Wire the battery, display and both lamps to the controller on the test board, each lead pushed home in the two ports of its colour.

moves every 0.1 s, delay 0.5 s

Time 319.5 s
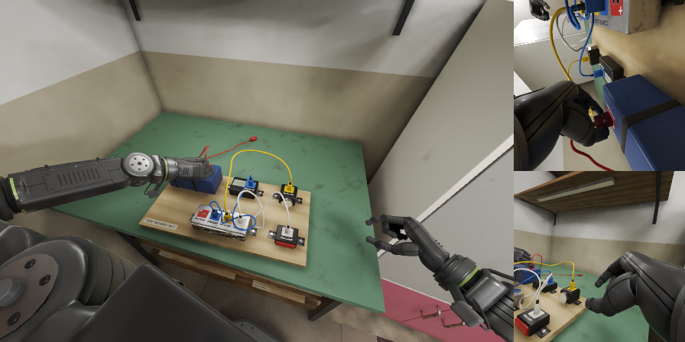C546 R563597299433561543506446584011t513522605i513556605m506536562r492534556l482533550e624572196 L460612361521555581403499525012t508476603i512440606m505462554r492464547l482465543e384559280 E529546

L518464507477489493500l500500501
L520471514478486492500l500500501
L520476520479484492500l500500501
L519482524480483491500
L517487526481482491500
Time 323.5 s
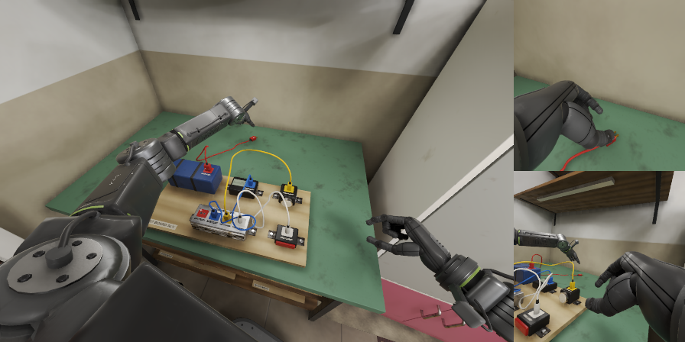C546 R563597299433561543506446584011t513522605i513556605m506536562r492534556l482533550e624571195 L495611427552579533550503413018t513482604i512439606m505464562r492466555l482467550e440578330 E529546

hold
hold
hold
hold
hold
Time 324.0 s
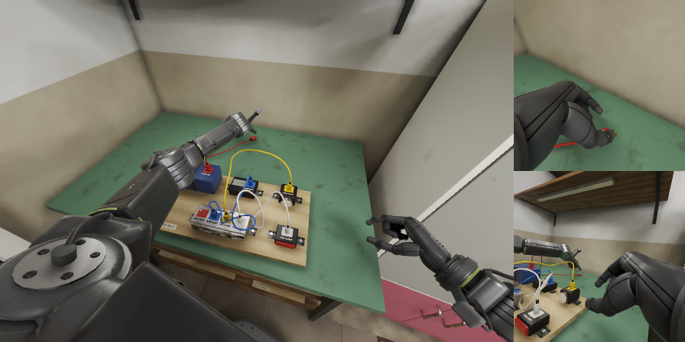C546 R563597299433561543506446584011t513522605i513556605m506536562r492534556l482533550e624571195 L496624432552574543564500423018t513482604i512439606m505464562r492466555l482467550e450584329 E529546

hold
L499499499
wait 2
L498506499e503498501
L497513499
L497518498
L498519498499499500500
L499514498
hold
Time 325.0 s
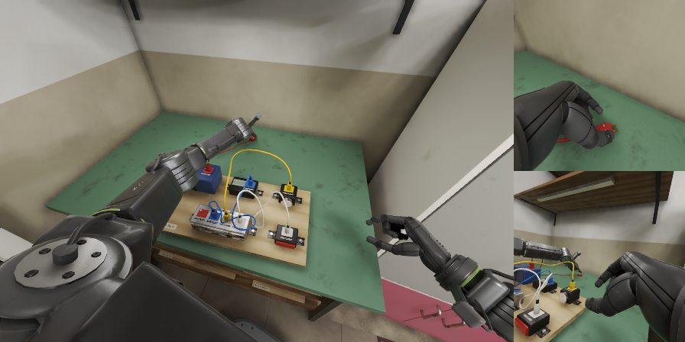C546 R563597299433561543506446584011t513522605i513556605m506536562r492534556l482533550e624571195 L495628432552574543564500423018t513482604i512439606m505464562r492466555l482467550e451585329 E529546

hold
hold
hold
L500500499t500498500i500505499
Lt500496500i500507499
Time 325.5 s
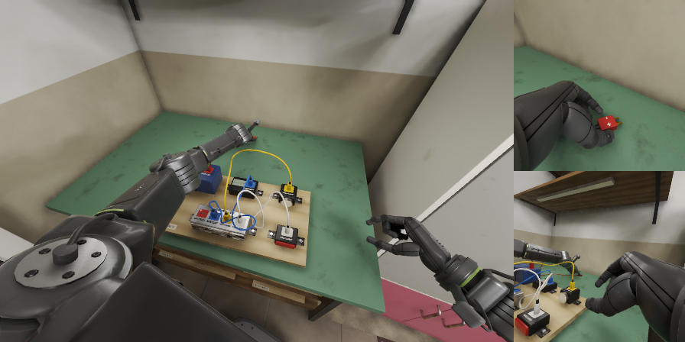C546 R563597299433561543506446584011t513522605i513556605m506536562r492534556l482533550e624572195 L495633432552574543564500423018t513482604i512439606m505464562r492466555l482467550e453586329 E529546

hold
Lt500496500i500504500
Li500504500
Lt499497500
Lt500496500i501505500
Lt500496499i501504499
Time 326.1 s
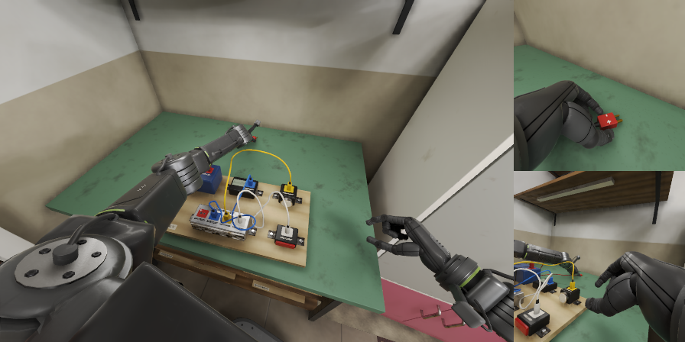C546 R563597299433561543506446584011t513522605i513556605m506536562r492534556l482533550e624572195 L495634432551574543564500423014t513480604i513442605m505464562r492466555l482467550e454586329 E529546

Lt501487497i502513496m500500498r500500498l500500499
Lt501479493i503520492m500500497l500500498
Lt501487496i502513496r500500497l501500498
Lt501489497i502510497m500500497l501500498
Lr500500498l501500498
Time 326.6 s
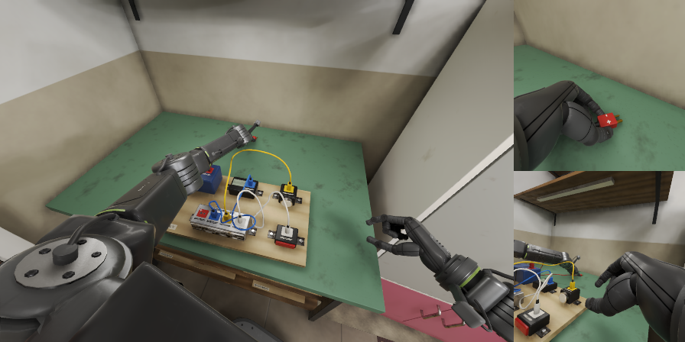C546 R563597299433561543506446584011t513522605i513556605m506536562r492534556l482533550e624572195 L495634432551574543564500423009t513477605i513447605m505464562r492466555l482467550e454586329 E529546

Lm500500497r500500498l500500498
Lr500500498l500500498
L499494499
L499486499m500500497r500500498l500500498
L499473497500501500500
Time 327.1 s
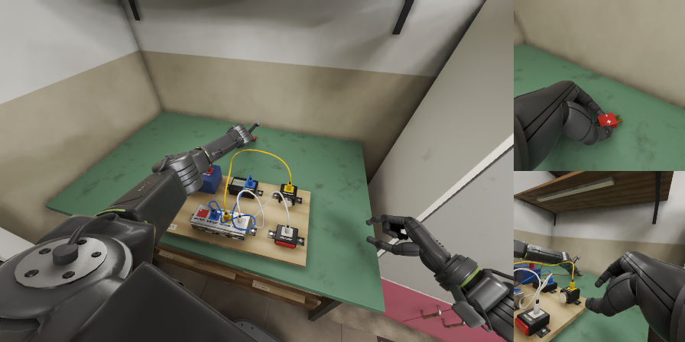C546 R563597299433561543506446584011t513522605i513556605m506536562r492534556l482533550e624572195 L495634432551574543564500423007t513476604i513448605m506464559r492466552l483467548e454586329 E529546

L499461496500504502500
L498455493500509505500m500499499r499499499l500499499
L498455492500515508500t500488497i501512496
L498460491501519511500t501486496i502514495m500499499
L498465491501522512500t501484495i502516494r500499499l500499499
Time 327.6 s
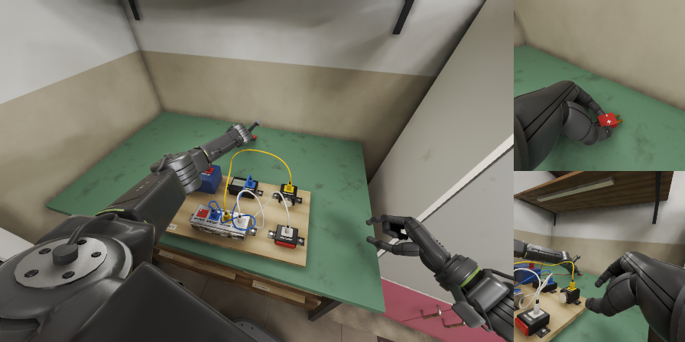C546 R563597299433561543506446584011t513522605i513556605m506536562r492534556l482533550e624571195 L495633432551574543564500423007t513476604i514448605m506464555r492466549l482467545e453586329 E529546

L498468491502523512500t501482494i503518493
L497471490503523512500t502479493i504520492r500499499e480481502
L497471489504523512500t502478492i504522491r500499499
L497472488504523512500
L497472487505523512500
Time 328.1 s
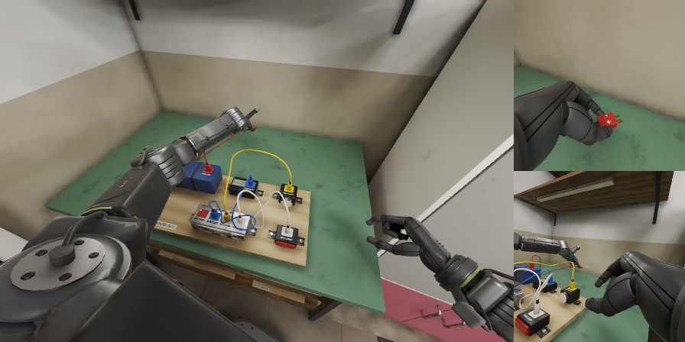C546 R563597299433561543506446584011t513522605i513556605m506536562r492534556l482533550e624571195 L495617429550579536552505415008t513476604i513448605m506463553r491465548l482466543e444581330 E529546

L497473486505523512500t505478492
L497472486506522512500
L497473485507522511500
L497473484508522511500
L496474483509522511500
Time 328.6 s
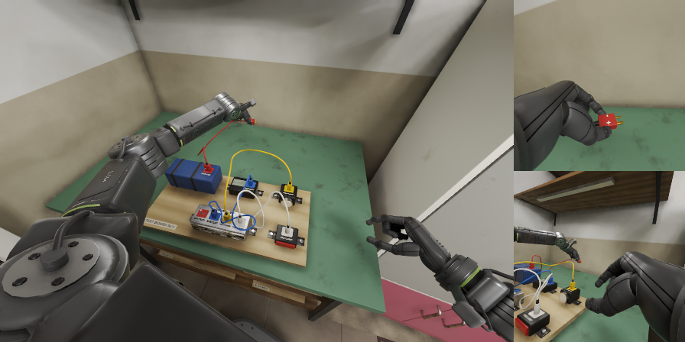C546 R563597299433561543506446584011t513522605i513556605m506536562r492534556l482533550e624571195 L494606425546586524523515404007t511475604i515449605m506462553r492464547l482465543e436574330 E529546

L496475483509522511500
L496477484508520510500
L497483488506514507500
hold
Lt502481493i502518492
